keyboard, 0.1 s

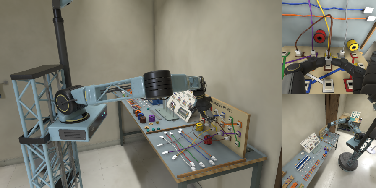R 417 571 1255, 33 93 16, -31 -5 95, 11, tips 0 -20 156, 30 126 156, 0 15 160, -30 126 155. Base. Camera 719, -1 29 96, 100 4 0

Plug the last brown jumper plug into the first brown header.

> d5 f3 w2 x11
